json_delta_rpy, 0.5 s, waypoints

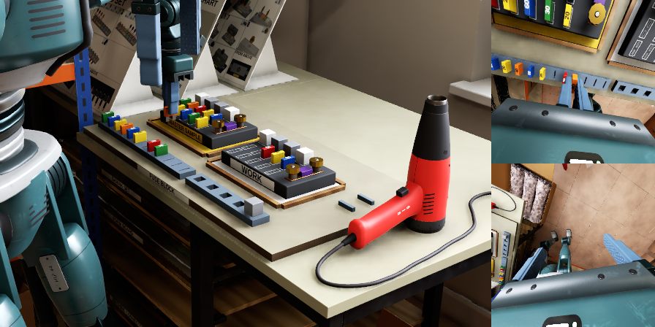R 405 -300 1249, 0 0 -100, 0 -100 0, 110. L 116 459 907, -1 -1 -100, 77 -63 0, 8. Base. Camera 700 -1093 1491, -24 89 -40, 96 26 1

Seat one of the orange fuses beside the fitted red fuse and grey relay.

{"right": {"position": {"x": -0.2, "y": 0.4, "z": -0.1}}, "left": {"position": {"x": 171.6, "y": -5.6, "z": -5.0}, "rotation": {"roll": 0.4, "pitch": 0.1, "yaw": -0.1}, "grip": 0.00}, "base": {"forward": -0.2, "left": 0.0, "turn_left": 0.0}}
